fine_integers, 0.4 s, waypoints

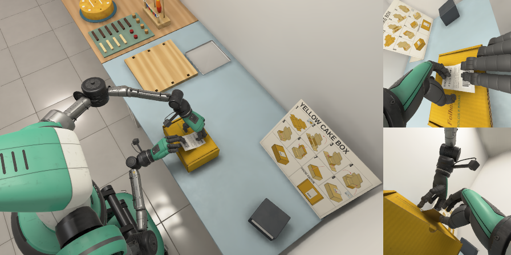R 512 55 884, 88 -27 -40, 41 -1 91, 18, tips 18 28 126, 24 60 125, 7 60 126, -10 40 66, -21 39 59. L 585 76 857, -5 10 -99, -46 88 11, 50, tips 15 -13 125, 25 -77 125, 7 -79 124, -10 -40 66, -22 -39 60. Base. Camera 263 -405 1965, 27 40 -88, 83 -56 -1
51194,5539,88368,15884,13101,7437,1762,1757,2780,12552,2360,6044,12514,664,6040,12571,-995,4003,6560,-2140,3924,5935,58548,7578,85676,7496,-30212,-1685,4967,1497,-1287,12450,2526,-7652,12465,676,-7856,12418,-975,-4018,6615,-2151,-3919,5984,0,0,0

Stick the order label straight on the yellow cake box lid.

50635,5756,88551,15905,13140,7444,0,1246,3760,12239,2359,6051,12514,666,6043,12572,-1002,4017,6542,-2134,3881,5972,58605,8001,84300,7557,-30048,-2157,5976,1491,-1362,12469,2319,-8585,12610,667,-8846,12721,-979,-4017,6620,-2132,-3921,5994,-4,-2,-4
